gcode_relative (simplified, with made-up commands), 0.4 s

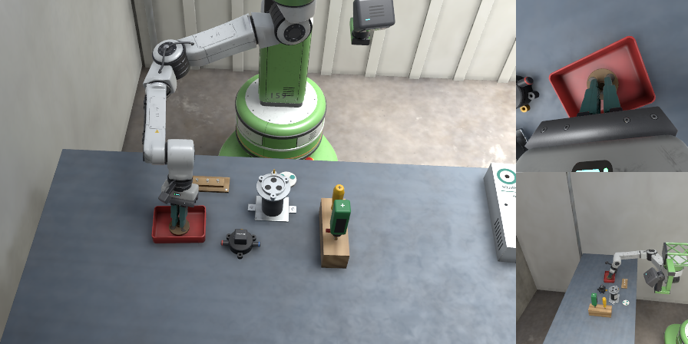R 847 -298 892, 35 -6 -93, -17 -98 0, 12. Base. Camera 1807 -57 2344, -62 -1 -78, -4 100 2

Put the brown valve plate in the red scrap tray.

G91 G1 X0.0 Y0.0 Z0.0 A0.0 B0.0 C0.0 S42.1
